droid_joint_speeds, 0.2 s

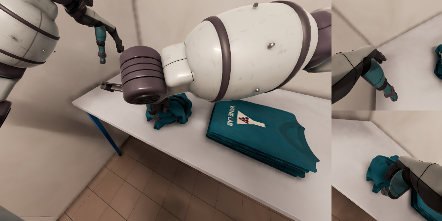R joints 140 14 -96 129 -115 95 -66, 540 141 97, 0 0 -100, 100 0 0, 33, tips 21 32 154, 31 85 156, 5 86 156. L joints 92 64 -23 112 67 -97 29, 711 427 238, 0 0 -100, -100 0 0, 119, tips 22 14 152, 30 -130 154, 6 -130 154. Torso joints 276. Base. Head 17 46. Camera 256 24 426, 67 21 -72, 30 -96 0

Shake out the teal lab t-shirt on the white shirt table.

[-0.04, 0.13, -0.04, 0.08, -0.18, -0.32, -0.47, 0.56, 0.000, 0.000, 0.000, 0.001, 0.008, -0.002, -0.001, -0.004, -0.006, 0.00, 0.00, 0.00, 0.00, 0.00, 0.00, 0.00, 0.00, 0.000, 0.000, 0.000, 0.000, 0.000, 0.000, 0.000, 0.000, 0.000, 0.000, 0.000, 0.000, 0.00, 0.00, 0.00]
